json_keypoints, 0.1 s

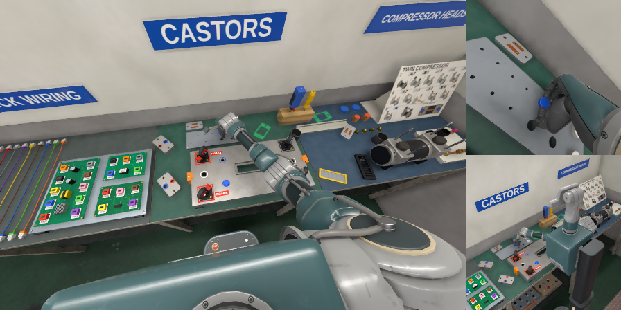R 681 -38 9, 2 0 -100, 99 16 2, 12, tips 17 27 106, 18 64 107, 7 43 71, -10 40 63, -21 39 56. Base. Head -10 60. Camera 128 -4 717, 49 -9 -87, -17 -98 1
{"arm": {"points": [677.7, -38.4, 129.0, 665.1, -40.4, 8.7, 696.2, -35.3, 9.4], "thumb": [16.6, 27.0, 105.6], "index": [17.8, 63.7, 107.3], "middle": [6.6, 43.4, 70.8], "ring": [-9.6, 40.0, 62.6], "little": [-21.4, 39.4, 56.5]}, "base": [0.0, 0.0, 0.000], "head": [-0.175, 1.046]}

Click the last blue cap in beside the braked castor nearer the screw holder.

{"arm": {"points": [676.4, -38.8, 125.3, 664.3, -40.9, 5.0, 693.9, -36.1, 5.7], "thumb": [16.8, 27.6, 105.6], "index": [18.0, 61.4, 107.3], "middle": [6.6, 43.4, 68.2], "ring": [-9.6, 40.4, 61.9], "little": [-21.4, 40.4, 55.0]}, "head": [-0.173, 1.045]}
